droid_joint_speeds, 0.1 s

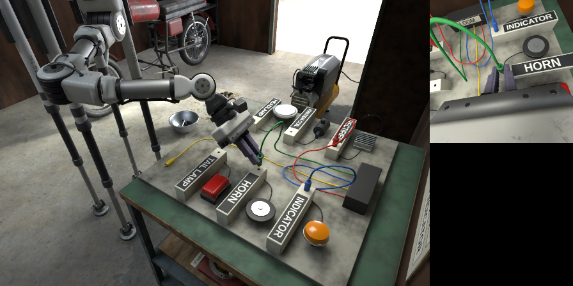R joints 62 83 -94 100 -130 54 50, 899 -98 93, 71 1 -71, 1 -100 0, 12. Torso joints 641. Base. Camera 1157 -575 558, -50 61 -61, 80 60 -6

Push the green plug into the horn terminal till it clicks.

[0.00, -0.04, -0.03, -0.02, -0.04, -0.03, 0.00, 1.00, 0.000, 0.000, 0.000, 0.00]
